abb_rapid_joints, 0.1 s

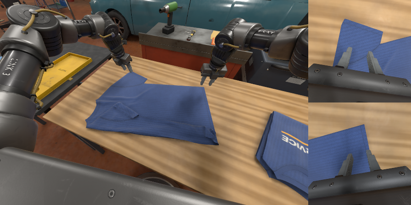R joints 105 10 -120 62 -66 20 -41, 679 -177 106, 13 1 -99, 9 -100 0, 37. L joints 104 27 -121 62 -57 19 -69, 712 310 107, 24 -12 -96, -34 -94 3, 42. Torso joints 671. Base. Head 12 52. Camera 125 15 560, 61 13 -78, 20 -98 0
T_ROB_R: MoveAbsJ [104.5,10.4,-120.4,62.1,-66.3,20.0,-41.1], vmax, fine, tool0;
T_ROB_R: g_MoveTo 36.6;
T_ROB_L: MoveAbsJ [104.0,26.9,-121.1,61.9,-57.1,19.4,-68.6], vmax, fine, tool0;
T_ROB_L: g_MoveTo 41.7;
Set_torso [670.8];
Set_base [0.0,0.0,0.0];
Set_head [11.6,51.5];

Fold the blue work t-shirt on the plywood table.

T_ROB_R: MoveAbsJ [103.1,6.1,-124.0,50.2,-65.2,25.3,-47.3], vmax, fine, tool0;
T_ROB_L: MoveAbsJ [102.0,23.1,-122.7,51.8,-53.5,22.7,-73.9], vmax, fine, tool0;
T_ROB_L: g_MoveTo 38.7;
Set_head [11.5,51.5];
